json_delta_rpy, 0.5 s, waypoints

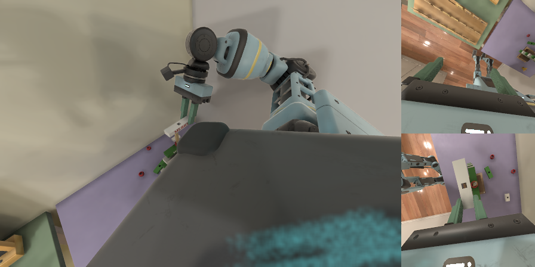R 316 -364 344, 8 30 -95, 97 -26 0, 24. L 372 344 609, 0 0 -100, 0 -100 0, 110. Base. Head -63 45. Camera 116 -72 621, 32 -63 -71, -89 -46 0

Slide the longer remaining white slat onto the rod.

{"right": {"position": {"x": 8.0, "y": -1.9, "z": 0.1}, "rotation": {"roll": 0.0, "pitch": 0.0, "yaw": 0.1}, "grip": 0.11}, "left": {"position": {"x": -0.2, "y": -0.1, "z": 0.0}}, "base": {"forward": -0.1, "left": 0.1, "turn_left": 0.0}}
